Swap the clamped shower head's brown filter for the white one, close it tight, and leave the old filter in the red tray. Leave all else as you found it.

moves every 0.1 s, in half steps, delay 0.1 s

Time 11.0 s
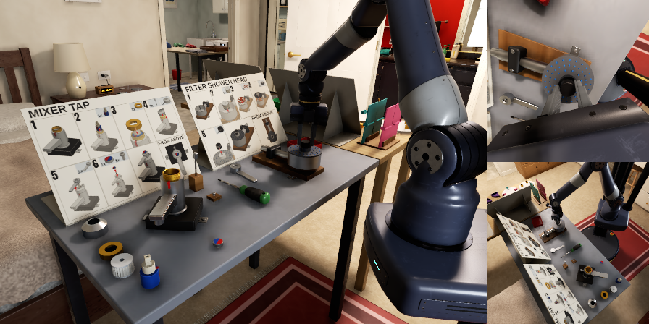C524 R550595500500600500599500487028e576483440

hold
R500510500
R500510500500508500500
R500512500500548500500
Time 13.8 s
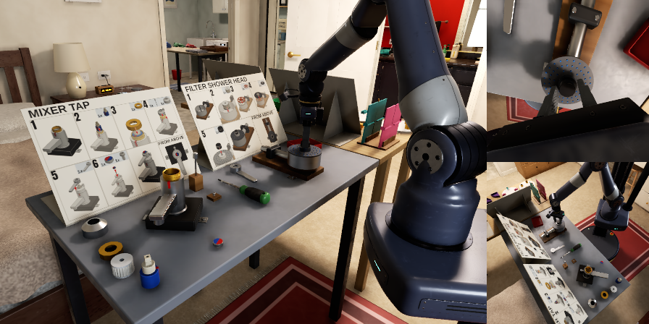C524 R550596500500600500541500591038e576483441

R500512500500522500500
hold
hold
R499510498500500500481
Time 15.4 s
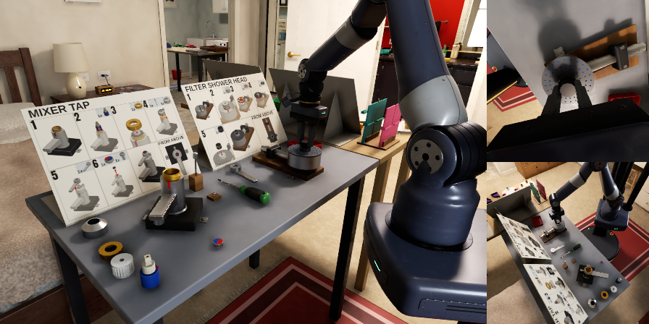C524 R550596499500600499420500560028e576483441

R503512501503386501500
R503512501503386501500
R503512501503386501500
R503512501503386501500
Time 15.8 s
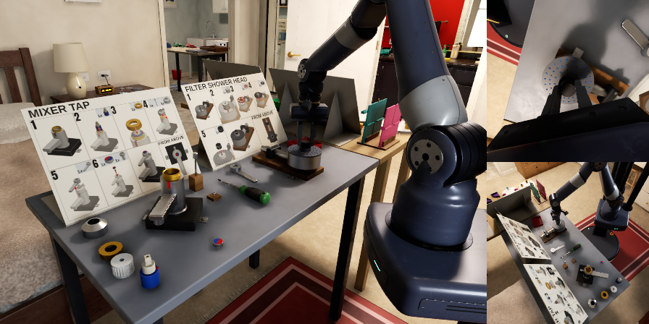C524 R550596499500600499401500488028e576483441

R503510501503386501500
R503510501501386502500
R503510501500386500500
R503510501502384499500
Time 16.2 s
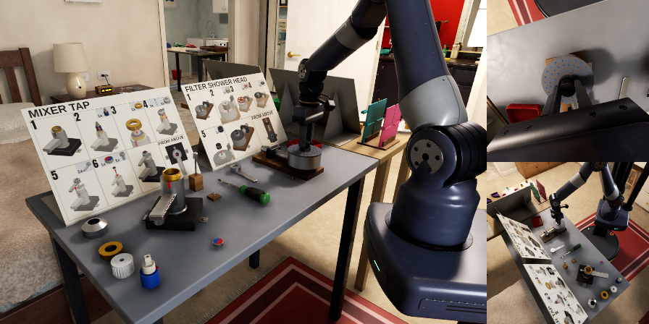C524 R550596500500600500444500417028e576483441

R503510501503386501500
R503510501503384501500
R503510501502384499500
R503510501502386499500
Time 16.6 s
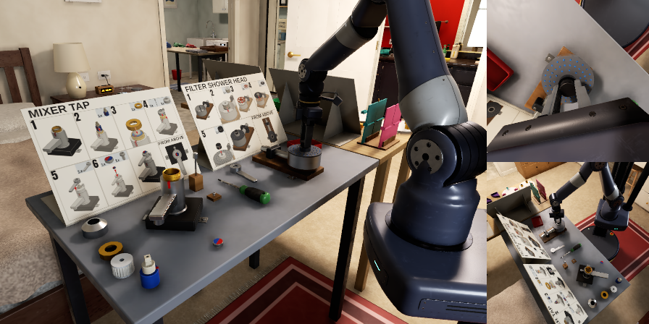C524 R550596499500600499538500408028e576483441

R503512501502386499500
R503512501503386501500
R503512501503388501500
R503512501503412501500
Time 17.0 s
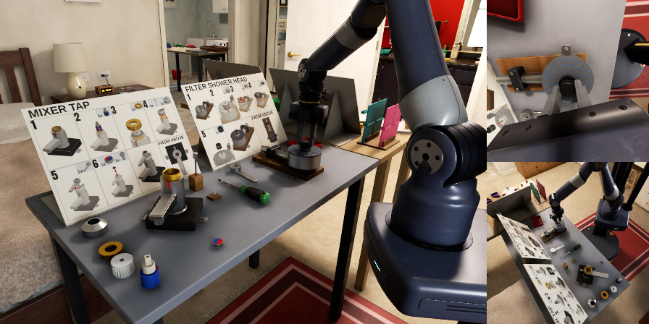C524 R550596499500600499595499469028e576483441

R503512501503458501500
hold
hold
R503512501503500501515
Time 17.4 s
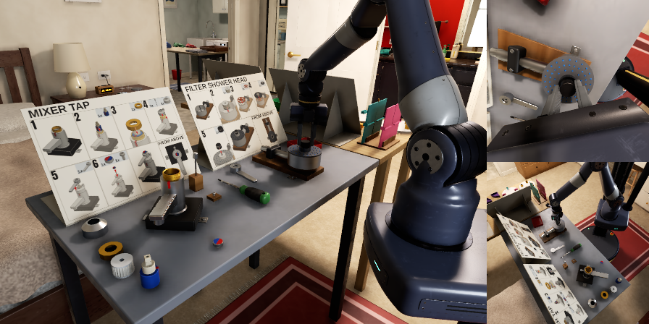C524 R550596499500600499599500487028e576483441

R503512501503500501510
hold
R499510498
R499510498500508500500
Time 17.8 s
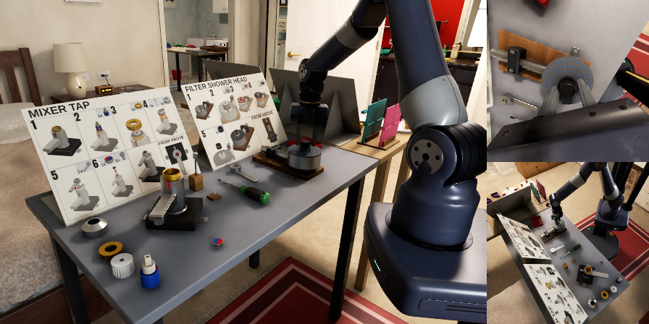C524 R550596500500600500599500487038e576483440

R499510498498548501500
R500512500498590501500
R500512500500610500500
R500512500500614500500
